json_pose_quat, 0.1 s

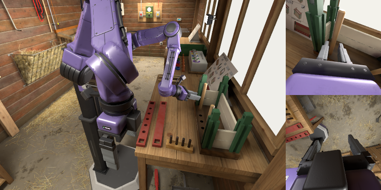R 367 -459 327, 0 0 -100, 0 -100 0, 94. L 542 141 150, 83 44 -34, 47 -89 0, 32. Base. Camera 505 -679 638, -30 80 -53, 94 34 -2
{"right": {"position": [0.367, -0.459, 0.327], "rotation": [0.000, 1.000, 0.000, 0.000], "gripper": 0.094}, "left": {"position": [0.542, 0.141, 0.150], "rotation": [0.136, -0.794, -0.197, -0.558], "gripper": 0.032}, "base": [0.000, 0.000, 0.000]}

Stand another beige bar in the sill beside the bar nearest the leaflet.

{"right": {"position": [0.367, -0.459, 0.328]}, "left": {"position": [0.516, 0.172, 0.154], "rotation": [0.154, -0.840, -0.189, -0.486]}}
